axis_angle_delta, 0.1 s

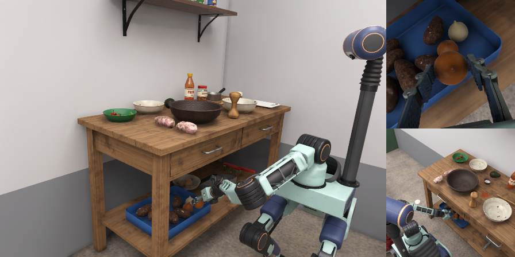R 80 -529 128, -23 -69 -69, -92 38 -8, 61. Camera 1186 296 946, -75 -61 -28, -64 77 5

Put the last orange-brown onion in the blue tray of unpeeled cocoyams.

position: -2.9 -2.1 -1.5; rotation: 0.02 -0.79 -0.62 8.1; gripper: 5.1
